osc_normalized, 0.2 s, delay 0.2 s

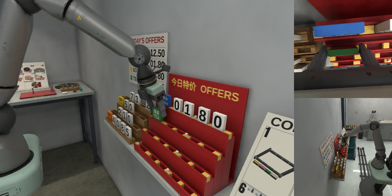R 554 -157 166, 34 0 -94, 1 -100 0, 65. Base. Camera 184 -683 408, 50 82 -28, 85 -52 0

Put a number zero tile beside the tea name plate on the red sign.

[0.000, 0.013, 0.176, 0.000, 0.000, 0.000, -0.18, 0.000, 0.000, 0.000]
